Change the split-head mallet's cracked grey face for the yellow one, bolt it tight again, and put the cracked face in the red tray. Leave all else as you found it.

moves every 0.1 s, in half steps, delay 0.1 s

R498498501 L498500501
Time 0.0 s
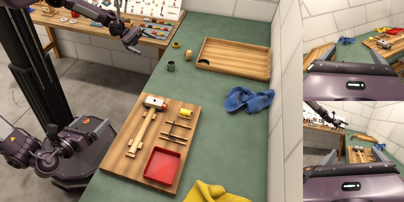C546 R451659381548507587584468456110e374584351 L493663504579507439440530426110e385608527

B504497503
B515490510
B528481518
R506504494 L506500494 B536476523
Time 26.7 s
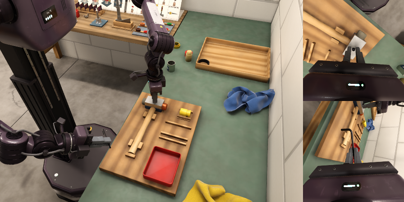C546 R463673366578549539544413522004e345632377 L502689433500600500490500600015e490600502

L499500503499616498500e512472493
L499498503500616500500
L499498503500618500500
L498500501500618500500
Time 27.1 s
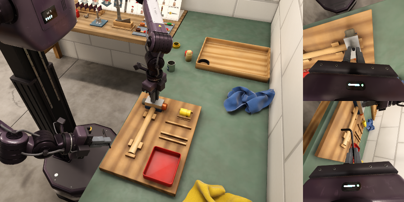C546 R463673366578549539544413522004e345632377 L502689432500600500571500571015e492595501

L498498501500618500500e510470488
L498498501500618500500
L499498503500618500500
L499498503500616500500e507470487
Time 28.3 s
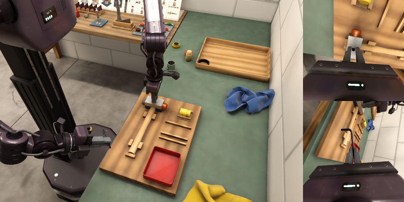C546 R463673366578549539544413522004e345632377 L502689433499600500466500406015e496575492

L499498503500618500500e499480480
Re504502498 L497500504500616500500e500496496
L498500501498616501500e501502497
L499500503498618501500e501500497
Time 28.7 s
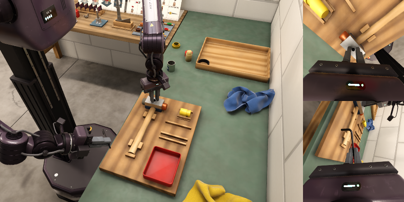C546 R463674366578549539544413522004e346632377 L502690432500600501405500468015e495570487

Re503500496 L499498503500618500500e500502500
L499498503500618500500e501502497
L499500503500618500500e501504497
L498498501500618500500e501496493
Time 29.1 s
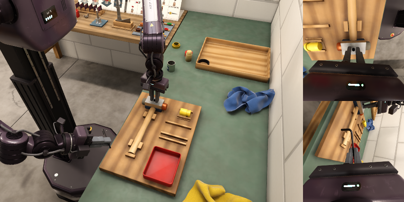C546 R463674366578549539544413522004e345632377 L502690433500600501416500554015e495570487

L499500503500616500500
L499500503500610500485
L498496501500568500500
L498498501500522500500
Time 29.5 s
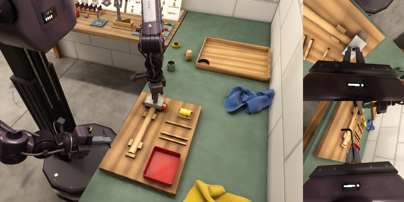C546 R463673366578549539544413522004e345632377 L502690433500600501483499599015e495566484

L499500503
hold
R499498503
L499498503498492501500
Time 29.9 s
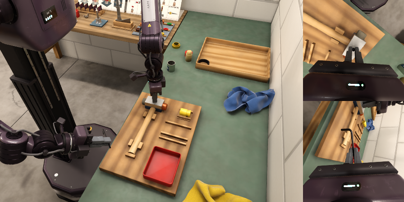C546 R463673366578549539544413522004e345632377 L502690433500600501487499599008e495565483

L498498501498450501500
L498498501499406498500
L498498501499388498500
L498498501500382500500
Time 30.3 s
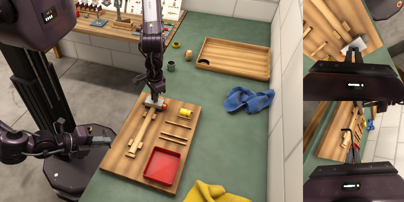C546 R463673366578549539544413522004e345632377 L502690433500600501442500582008e495568486

L498498501500382500500
L499498503500384500500
L498498501497384499500
L498498501499382498500
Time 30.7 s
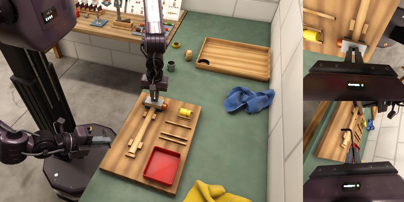C546 R463673366578549539544413522004e345632377 L502689432500600501400500506008e496576492

L498498501500382500500e496528514
L498498501500384500500
L496498502500384500500
L496498502499382498500
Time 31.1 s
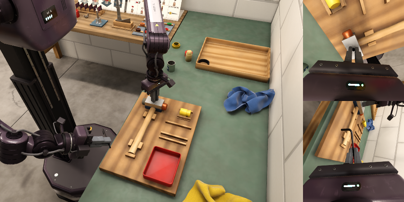C546 R463673366578549539544413522004e345632377 L502689433500600501433500426008e495583496

L496498502499384498500
L496498502498384501500
L498498501498382501500
L498498501500382500500e493522504
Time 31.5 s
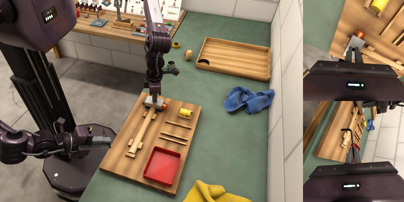C546 R463673366578549539544413522004e345632377 L502689433500600500517500401008e493590500

L498498501500384500500
L498498501500384500500
L498498501500382500500e496510500
L498498501500382500500e501498497
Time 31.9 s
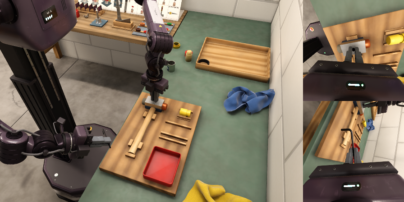C546 R463673366578549539544413522004e345632377 L502689433500600500587500452008e491596501

L498498501500384500500e501498497
L498498501500384500500e503494496
L498498501499382498500e500500500
L498498501499382498500e499504498
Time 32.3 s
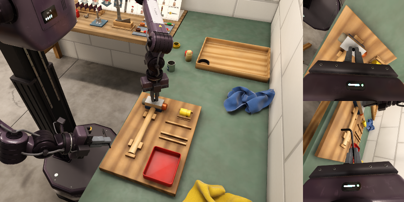C546 R463673366578549539544413522004e345632377 L502689433500600500593500538008e491595501

L498498501500382500500e499502498
L498498501498382501500
L498498501500382500500
L498498501500392500510
